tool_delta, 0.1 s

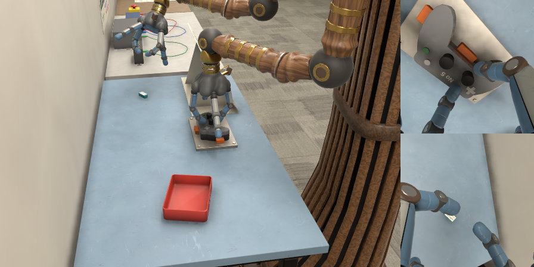R -246 539 1608, -37 82 -44, -75 2 67, 35, tips 0 -28 163, 146 0 157, 0 27 163, -143 0 161. L 28 667 1277, 0 100 1, 99 0 14, 35, tips 0 28 179, 146 0 158, 0 -27 179, -146 0 158. Base. Camera 740, -1 49 87, 100 2 0

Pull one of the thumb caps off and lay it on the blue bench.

R500500500500500500492t500498500i497500502m500494496r498500498 L500500500500500500491t500495500i500500500m500504500r500500500 B500500500
